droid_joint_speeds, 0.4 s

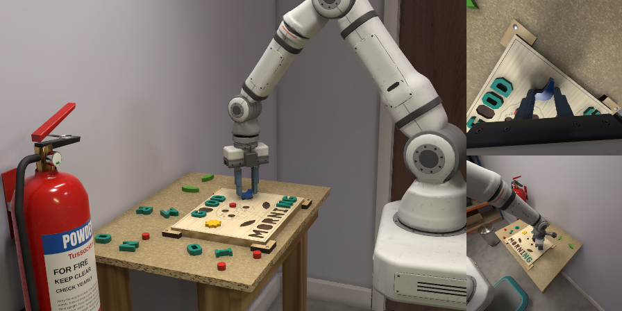R joints 15 30 113 0 37 38, 526 -126 42, 0 0 -100, -80 -60 0, 32. Torso joints 502. Base. Camera 92 1282 579, 30 -91 -29, -95 -31 -3

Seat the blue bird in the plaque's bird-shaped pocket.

[0.00, 0.04, 0.02, 0.00, -0.05, 0.00, 1.00, 0.000, 0.000, 0.000, 0.000]
